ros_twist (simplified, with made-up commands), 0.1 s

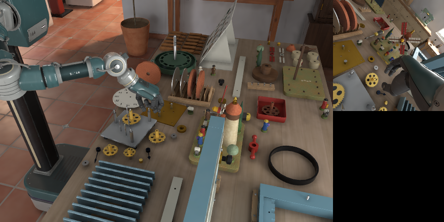R 665 -191 966, -1 0 -100, 97 25 -1, 25, tips 15 27 124, 24 67 125, 6 67 125, -10 40 66, -21 39 59. Base. Camera 952 -994 1622, -21 76 -62, 97 25 -2

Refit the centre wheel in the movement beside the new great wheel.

twist: {linear: {x: 0.022, y: -0.021, z: -0.186}, angular: {x: 0.01, y: 0.00, z: -0.14}}
gripper: {position: 0.025}
thumb: {thumb_x: 0.000, thumb_y: 0.000, thumb_z: 0.000}
index: {index_x: 0.000, index_y: 0.000, index_z: 0.000}
middle: {middle_x: 0.000, middle_y: 0.000, middle_z: 0.000}
ring: {ring_x: 0.000, ring_y: 0.000, ring_z: 0.000}
little: {little_x: 0.000, little_y: 0.000, little_z: 0.000}
cmd_vel: {linear: {x: 0.000, y: 0.000}, angular: {z: 0.00}}
